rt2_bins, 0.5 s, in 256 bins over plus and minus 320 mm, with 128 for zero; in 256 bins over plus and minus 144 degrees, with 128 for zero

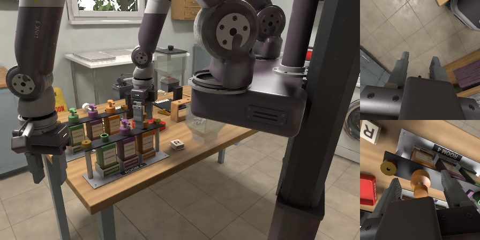R 382 12 154, 0 0 -100, -22 98 0, 75. L 364 399 164, 1 0 -100, -91 -41 -1, 41. Base. Camera -103 690 521, 41 -82 -40, -88 -46 3

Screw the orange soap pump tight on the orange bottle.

0 128 128 127 128 128 131 176 128 128 128 128 128 128 144 128 128 128
